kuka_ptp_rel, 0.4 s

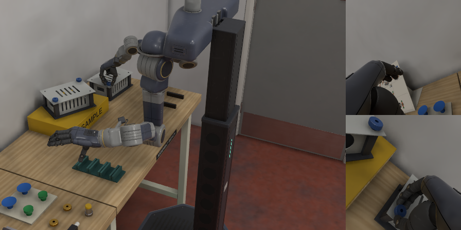R joints 54 38 -85 107 17 -78 39, 484 -150 955, -1 0 -100, 100 4 -1, 17, tips 15 31 124, 24 63 125, 6 63 125, -10 42 57, -22 40 52. L joints 73 4 25 116 72 -87 -59, 262 518 1077, 61 21 -77, -72 -26 -64, 96, tips 15 12 123, 21 -106 124, 4 -106 125, -13 -107 122, -28 -104 102. Torso joints 679. Base. Camera -512 1530 2009, 31 -79 -54, -92 -39 4

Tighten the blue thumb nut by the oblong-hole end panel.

R: PTP_REL {A1 -26.12, A2 -1.50, A3 15.35, A4 -9.68, A5 -17.66, A6 -27.56, A7 39.93}
R: GRIP(1.3)
R: SET_thumb({thumb_x -1.1, thumb_y -4.7, thumb_z 2.0})
R: SET_index({index_x 0.2, index_y 2.7, index_z 1.0})
R: SET_middle({middle_x -0.5, middle_y 3.0, middle_z 1.2})
R: SET_ring({ring_x -0.8, ring_y 1.4, ring_z -1.3})
R: SET_little({little_x -0.5, little_y 1.3, little_z -1.0})
L: PTP_REL {A1 0.01, A2 -0.10, A3 0.02, A4 0.03, A5 0.07, A6 0.02, A7 -0.07}
